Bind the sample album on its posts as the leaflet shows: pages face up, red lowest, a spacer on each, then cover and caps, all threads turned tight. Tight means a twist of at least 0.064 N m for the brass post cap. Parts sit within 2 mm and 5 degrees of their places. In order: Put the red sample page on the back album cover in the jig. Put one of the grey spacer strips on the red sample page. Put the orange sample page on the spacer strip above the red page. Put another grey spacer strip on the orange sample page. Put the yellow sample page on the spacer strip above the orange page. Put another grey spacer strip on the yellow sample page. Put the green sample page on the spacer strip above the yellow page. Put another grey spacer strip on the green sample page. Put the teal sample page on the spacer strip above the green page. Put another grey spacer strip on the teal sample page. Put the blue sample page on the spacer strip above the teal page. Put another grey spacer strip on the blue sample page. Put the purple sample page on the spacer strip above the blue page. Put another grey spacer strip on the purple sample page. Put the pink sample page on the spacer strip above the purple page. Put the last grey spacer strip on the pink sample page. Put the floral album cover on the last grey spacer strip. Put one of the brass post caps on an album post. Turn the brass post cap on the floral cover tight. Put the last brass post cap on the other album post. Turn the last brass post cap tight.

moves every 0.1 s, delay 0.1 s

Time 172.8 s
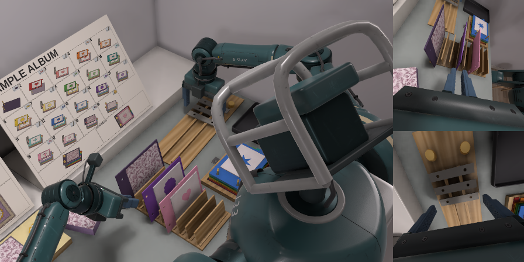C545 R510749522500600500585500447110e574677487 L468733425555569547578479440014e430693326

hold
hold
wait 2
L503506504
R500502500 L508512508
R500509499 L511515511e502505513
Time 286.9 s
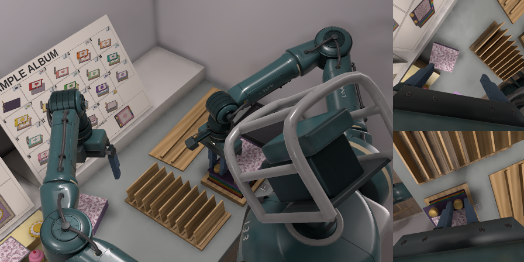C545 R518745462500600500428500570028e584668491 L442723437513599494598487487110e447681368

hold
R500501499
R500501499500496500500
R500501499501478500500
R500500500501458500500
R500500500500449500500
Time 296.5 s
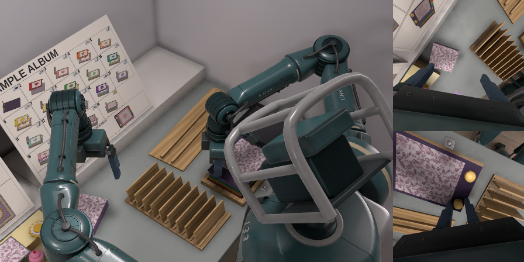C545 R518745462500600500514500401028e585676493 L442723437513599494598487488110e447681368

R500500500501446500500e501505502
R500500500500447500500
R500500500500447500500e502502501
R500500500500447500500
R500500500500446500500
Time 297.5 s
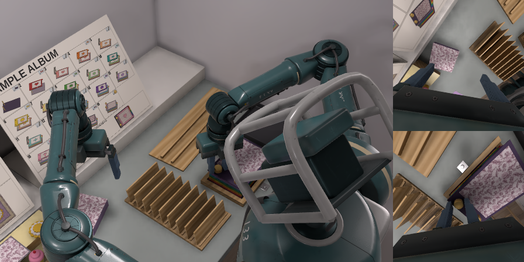C545 R518745462500600500590500544028e585680495 L442723437513599494598487487110e447681368

R500500500500446500500
R500500500501447500500e499502500
R500500500501447500500
R500500500500458500500
R500501500500479500500
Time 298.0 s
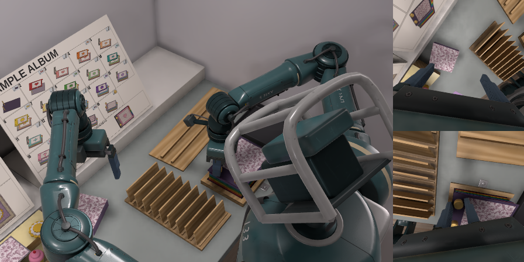C545 R518745462500600500504500600028e585682495 L442723437513599494598487488110e447681368

R500500500
hold
hold
R500500500500501500488
hold
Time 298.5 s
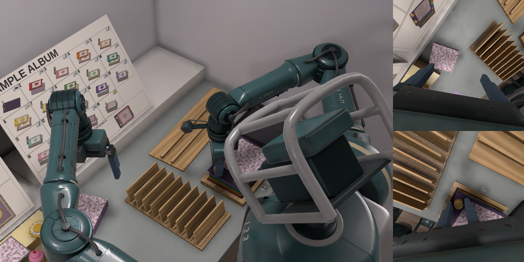C545 R518745462500600500494500600028e585682495 L442723437513599494598487488110e447681368

hold
hold
R500500500500511500500
R500500500500532500494e499495499
R500500500499548500500
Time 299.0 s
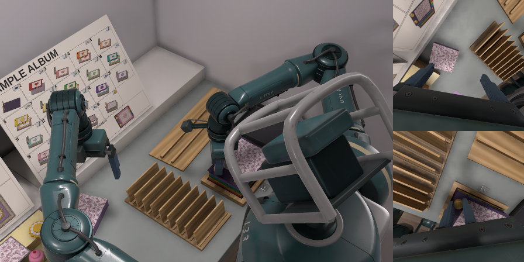C545 R518745462500600500501500600020e585682495 L442723437513599494598487487110e447681368

R500500500499553500500
R500500500499554500500e500496499
R500500500499554500500
R500500500499553500500
R500500500499553500500e500496499
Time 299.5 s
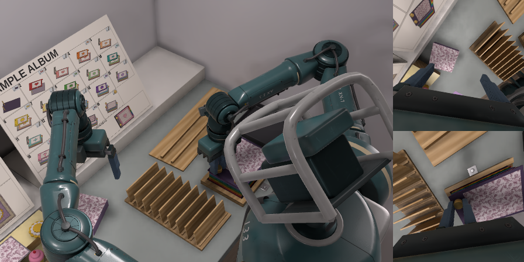C545 R518745462500600500581500558020e585680495 L442724437513599494598487487110e447681368

R500500500500553500500
R500500500500554500500
R500500500499554500500e500496499
R500500500499554500500
R500500500500554500500
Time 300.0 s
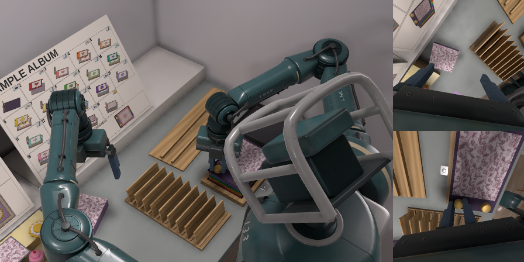C545 R518745462500600500593500464020e585678494 L442723437513599494598487487110e447681368

R500500500500553500500e501495499
R500500500500553500500
R500500500500554500500
R500500500500554500500e500495499
R500500500499554500500
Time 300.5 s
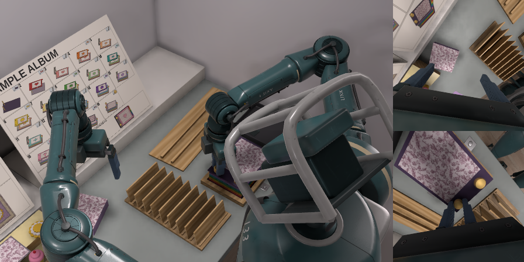C545 R518745462500600500512500401020e585675493 L442723437513599494598487488110e447681368

R500500500499553500500
R500500500500553500500e501494499
R500500500500554500500
R500500500500554500500
R500500500499554500500e500494498
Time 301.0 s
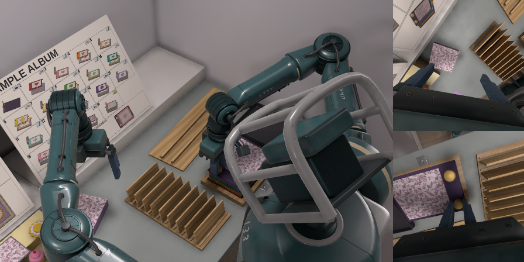C545 R518745462500600500430500428020e584673493 L442723437513599494598487487110e447681368

R500500500499553500500
R500500500500553500500
R500500500500554500500
R500500500500554500500e498493497
R500500500499553500500
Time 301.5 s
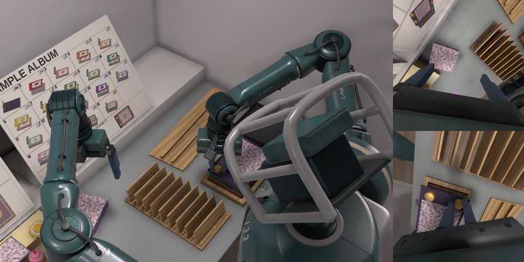C545 R518745462500600500402500519020e584671492 L442723437513599494598487487110e447681368

R500499500499541500500
R500499500500521500500
hold
hold
hold
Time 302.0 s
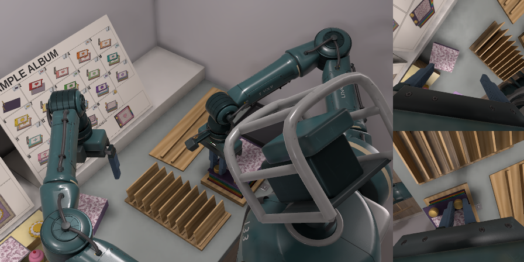C545 R518745462500600500428500570020e584669491 L442723437513599494598487488110e447681368

R500499500500500500510
R500499500500500500508
R500500500
hold
R500500500500488500500
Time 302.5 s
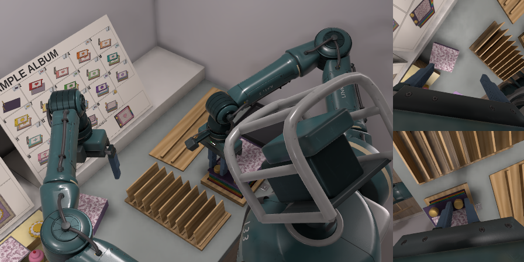C545 R518745462500600500428500570028e584669491 L442723437513599494598487487110e447681368

R500500500500467500500e500502501
R500500500500452500500
R500500500501447500500
R500501500501446500500e501505502
R500500500500447500500
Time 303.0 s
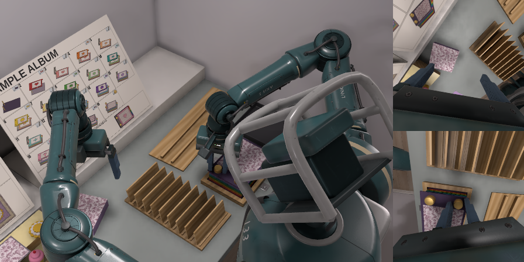C545 R518745462500600500401500516028e584671492 L442723437513599494598487487110e447681368

R500500500500447500500
R500500500501447500500e501505502
R500500500501446500500
R500500500500446500500e500503501
R500500500500447500500
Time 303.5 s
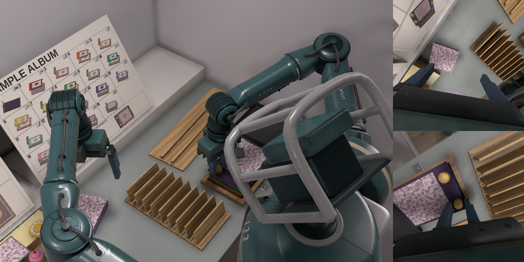C545 R518745462500600500432501426028e584674493 L442723437513599494598487487110e447681368

R500500500500447500500
R500500500501446500500
R500500500501447500500e501503501
R500500500500447500500
R500500500500447500500e500502500
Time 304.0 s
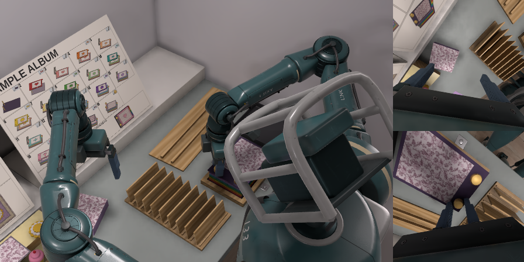C545 R518745462500600501534500406028e585677494 L442724437513599494598487488110e447681368

R500500500500447500500
R500500500501446500500
R500500500501446500500e501503501
R500500500500447500500
R500500500500447500500
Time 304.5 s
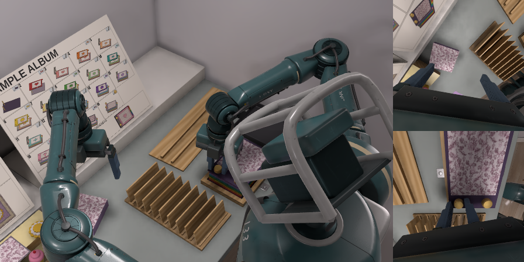C545 R518745462500600501595500468028e585678494 L442723437513599494598487488110e447681368

R500500500500446500500e500504501
R500500500501446500500
R500500500501447500500
R500501500501447500500e499502500
R500500500500446500500
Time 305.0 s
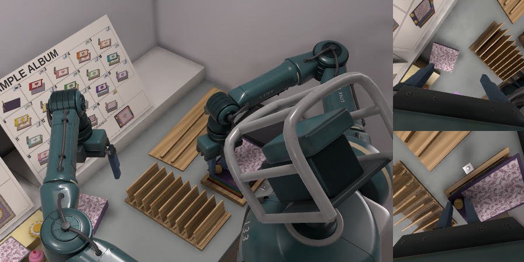C545 R518745462500600500573500568028e585680495 L442723437513599494598487487110e447681368

R500500500500446499500
R500500500501447500500e499502500
R500500500501459500500
R500499500500479500500
R500500500
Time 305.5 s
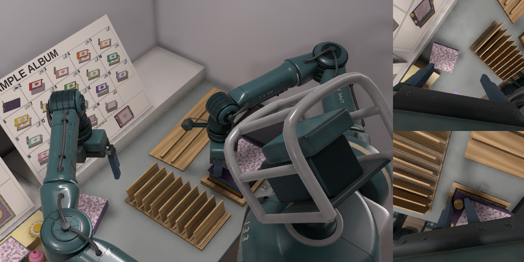C545 R518745462500600500496500600028e585682495 L442723437513599494598487488110e447681368

hold
hold
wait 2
R500501500
hold
hold
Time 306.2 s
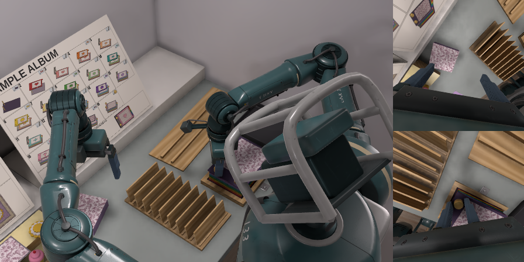C545 R518745462500600500494500600028e585682495 L442723437513599494598487487110e447681368

hold
R500500500500500500483
hold
hold
hold
R500500500500511500500
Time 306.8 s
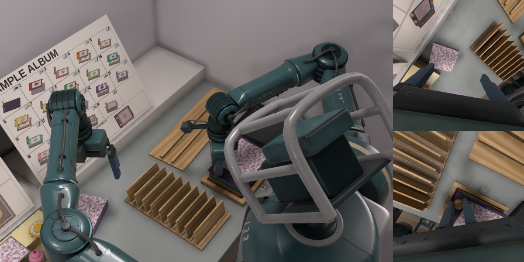C545 R518745462500600500494500600020e585682495 L442723437513599494598487487110e447681368

R500500500500532500500
R500500500500547500500e499496499
R500500500500552500500
R500500500499552500500
R500500500499552500500e500496499
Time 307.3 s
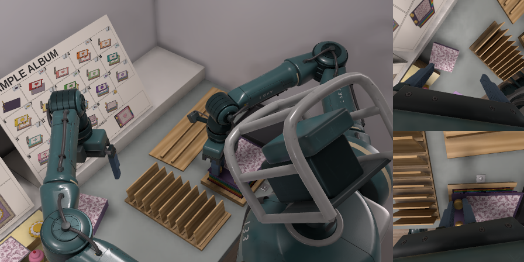C545 R518746462500600500551500586020e585681495 L442723437513599494598487487110e447681368

R500500500499552500500
R500500500500552500500
R500500500500552500500e499496499
R500500499500552501500
R500500499499552501500
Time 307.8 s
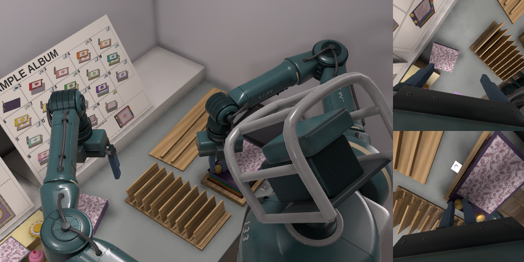C545 R518746462500600500600500507020e585679494 L442723437513599494598487487110e447681368

R500500500499552500500e501495499
R499499500499552500500
R499499500500552500500
R500499500500552500500
R500499500500552500500e501494499
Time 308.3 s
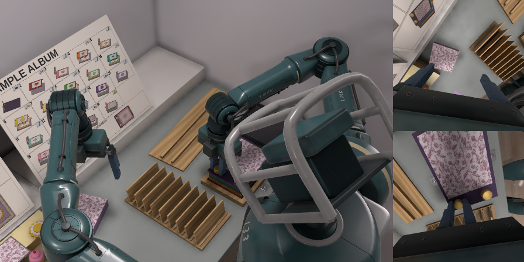C545 R518746462500600500563500422020e585677494 L442723437513599494598487488110e447681368

R500499500500552500500
R500499500500553500500
R500500500499552500500e501495499
R500500500499552500500
R500499500500552500500
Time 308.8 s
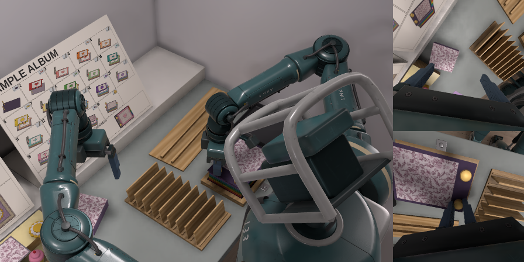C545 R518746462500600500472500404020e584675493 L442723437513599494598487488110e447681368

R500499500500552500500
R500499500500552500500e500494498
R500499500500553500500
R500499500499553500500
R500500500499553500500e500493498
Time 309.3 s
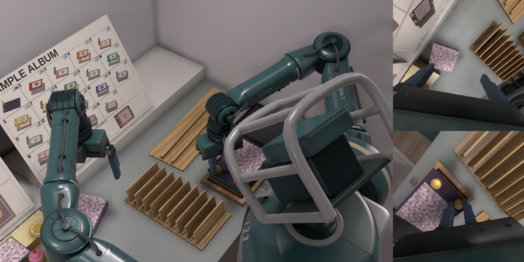C545 R518746462500600500405500468021e584672492 L442724437513599494598487488110e447681368

R499500500500541500500
R500500500500521500500
hold
hold
R500500500500514500500
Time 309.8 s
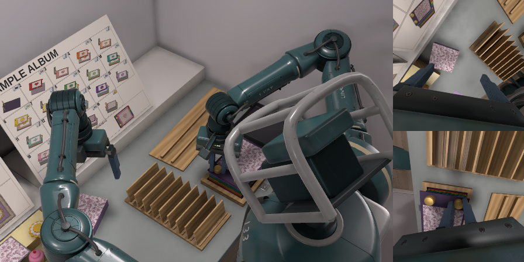C545 R518745462500600500403500525020e584671492 L442723437513599494598487487110e447681368

R500500500500526500500
R500500500500521500500
hold
hold
hold
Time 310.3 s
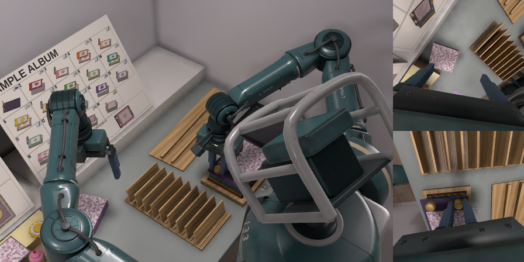C545 R518745462500600500412500548021e584670492 L442723437513599494598487487110e447681368

R500500500500500500510
R500500500500500500507
hold
hold
R500495500
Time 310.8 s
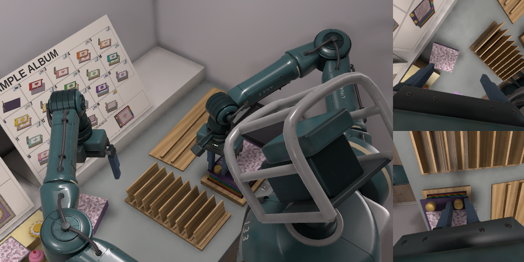C545 R518745462500600500412500548028e584670492 L442723437513599494598487488110e447681368

R500486500
R500475500500500500532
R500464500
R500458500e508483493
R500456499
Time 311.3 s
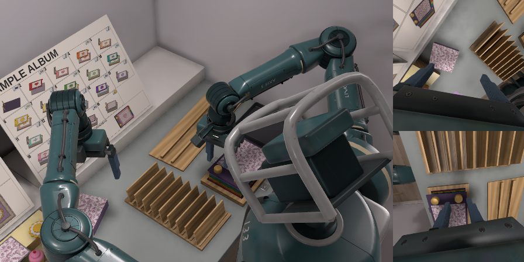C545 R518735462500600500412500548042e586667491 L442723437513599494598487488110e447681368

R500463499
R501473500
R500484500
hold
R500499500
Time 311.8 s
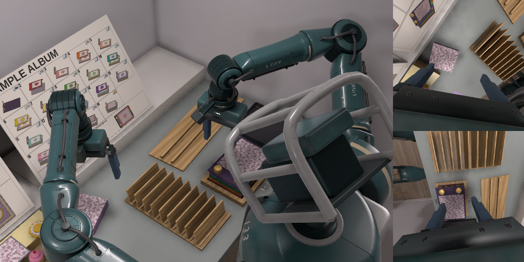C545 R518718462500600500413500548060e589661488 L442723437513599494598487487110e447681368

hold
hold
hold
hold
hold
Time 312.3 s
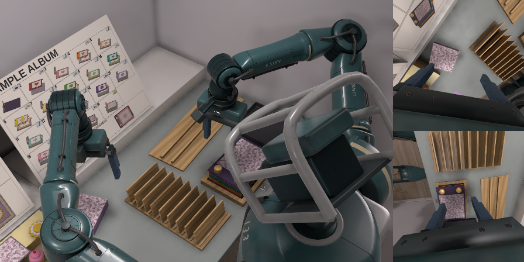C545 R518718462500600500412500548060e589661488 L442723437513599494598487487110e447681368

hold
hold
hold
hold
hold
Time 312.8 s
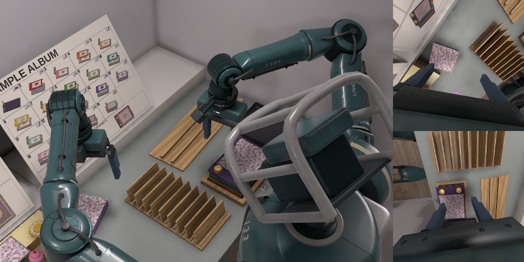C545 R518718462500600500412500548060e589661488 L442723437513599494598487488110e447681368

done
